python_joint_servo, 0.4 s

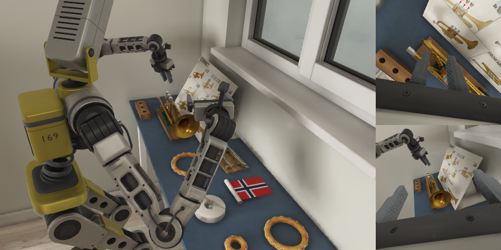R joints 18 47 18 123 -66 67 -29, 397 -206 348, 42 91 -7, 91 -42 2, 110. L joints 96 59 -86 99 -104 87 59, 522 318 194, 35 11 -93, 33 -94 1, 28. Torso joints 334. Base. Camera -103 -907 763, 45 73 -52, 86 -51 2
right.servo_j([0.317, 0.820, 0.312, 2.149, -1.153, 1.171, -0.514])
right.gripper.move(0.110)
left.servo_j([1.670, 1.027, -1.502, 1.735, -1.816, 1.511, 1.038])
left.gripper.move(0.028)
torso.move(0.334)
base.move(0.000, 0.000, 0.000)

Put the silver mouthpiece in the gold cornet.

left.servo_j([1.498, 1.266, -1.502, 1.702, -1.963, 0.937, 0.603])
